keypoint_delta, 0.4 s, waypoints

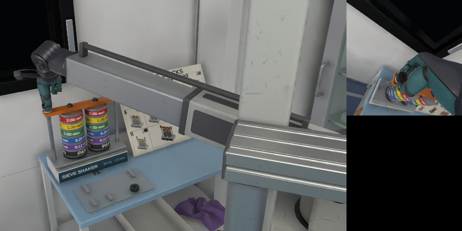R -405 540 1139, 0 100 1, -37 -1 93, 24, tips 14 27 122, 24 67 123, 6 66 123, -8 29 64, -17 31 56. Base. Camera 814, 1 45 89, 100 -2 0

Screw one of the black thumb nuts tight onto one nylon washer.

R499498497498500504502500495t499500500i500501500m500501500r500500499l501499502 B500500499
